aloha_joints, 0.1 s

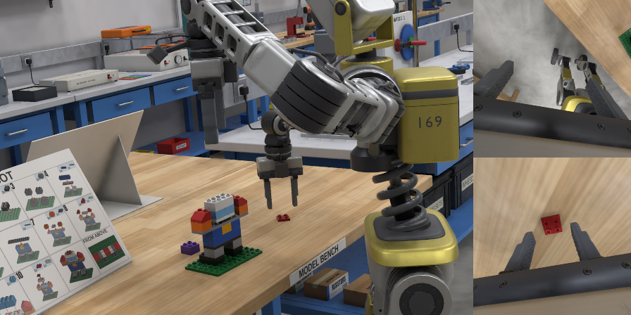R joints 74 98 -106 131 -110 65 -64, 245 -378 46, 0 0 -100, -98 -20 0, 54. L joints 126 69 -87 117 -59 115 -124, 311 290 380, 0 0 -100, 0 -100 0, 110. Torso joints 476. Base. Camera 144 1558 628, 10 -97 -23, -99 -9 -8
[2.204, 1.196, -1.521, 2.038, -1.037, 2.015, -2.168, 1.00, 1.300, 1.713, -1.849, 2.287, -1.920, 1.139, -1.123, 0.49, 0.476, 0.000, 0.000, 0.000]

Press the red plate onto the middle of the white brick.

[2.204, 1.196, -1.521, 2.038, -1.037, 2.014, -2.168, 1.00, 1.285, 1.698, -1.864, 2.273, -1.939, 1.114, -1.095, 0.42, 0.476, 0.000, 0.000, 0.000]
